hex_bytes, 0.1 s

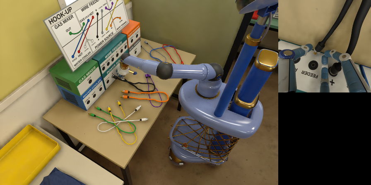R -177 1063 1066, -23 93 29, -73 3 -68, 26, tips 0 -43 147, 6 5 145, -10 6 147. Base. Camera 1911, -3 76 64, 100 4 0

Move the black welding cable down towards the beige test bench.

83E7F382F82D952810CC5800800800800800800800800800800800800
